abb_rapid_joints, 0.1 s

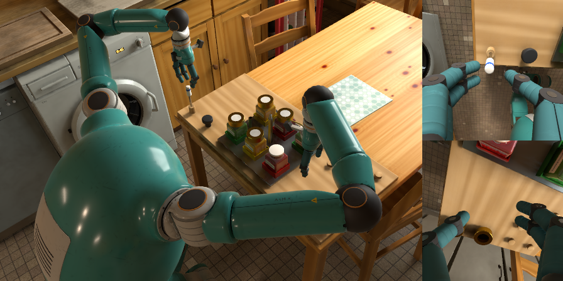R joints 120 78 -74 112 103 -92 38, 488 -208 868, 0 1 -100, 91 41 0, 65, tips 0 -42 145, 12 41 146, -12 40 146. L joints 132 99 -83 122 -69 94 -38, 422 304 909, -1 1 -100, 0 -100 -1, 34, tips 0 26 145, 12 -25 147, -12 -25 147. Torso joints 318. Base. Camera -91 -668 1747, 35 60 -73, 79 -60 -11
T_ROB_R: MoveAbsJ [120.3,77.6,-73.8,111.8,103.3,-91.5,37.6], vmax, fine, tool0;
T_ROB_R: g_MoveTo 64.7;
T_ROB_R: Set_thumb [0.0,-41.6,145.2];
T_ROB_R: Set_index [11.5,40.5,146.4];
T_ROB_R: Set_middle [-11.5,39.9,146.1];
T_ROB_L: MoveAbsJ [132.2,99.3,-83.2,122.1,-69.2,93.6,-38.2], vmax, fine, tool0;
T_ROB_L: g_MoveTo 34.1;
T_ROB_L: Set_thumb [0.0,25.9,145.3];
T_ROB_L: Set_index [11.5,-25.2,146.9];
T_ROB_L: Set_middle [-11.5,-25.2,147.0];
Set_torso [318.0];
Set_base [0.0,0.0,0.0];

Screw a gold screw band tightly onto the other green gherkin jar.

T_ROB_R: MoveAbsJ [116.3,83.6,-75.5,111.3,100.8,-88.4,7.9], vmax, fine, tool0;
T_ROB_R: g_MoveTo 65.7;
T_ROB_R: Set_thumb [0.0,-42.5,145.2];
T_ROB_R: Set_index [11.5,41.4,146.4];
T_ROB_R: Set_middle [-11.5,40.1,146.1];
T_ROB_L: MoveAbsJ [132.2,99.3,-83.2,122.1,-69.1,93.7,-38.2], vmax, fine, tool0;
T_ROB_L: Set_thumb [0.0,26.2,145.4];
T_ROB_L: Set_index [11.5,-25.1,147.0];
T_ROB_L: Set_middle [-11.5,-25.1,147.1];
Set_base [-0.2,0.1,0.0];
